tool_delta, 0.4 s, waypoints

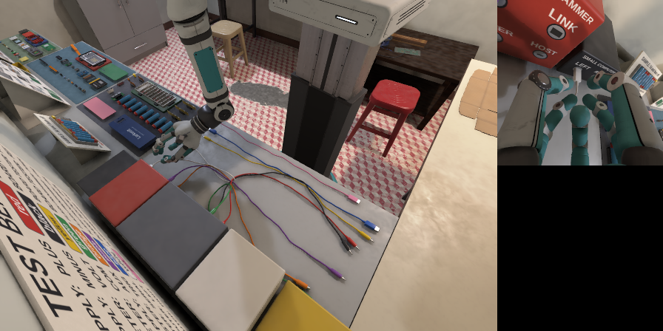R -304 595 497, -81 49 -33, -33 9 94, 25, tips 0 -29 146, 28 -9 147, 7 10 147, 12 -17 93, -12 -4 147. Base. Camera 669, -2 80 60, 100 3 0

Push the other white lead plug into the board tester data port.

R500512462478491545499t500500500i500500500m500500500r500500500l500500500 B500500500
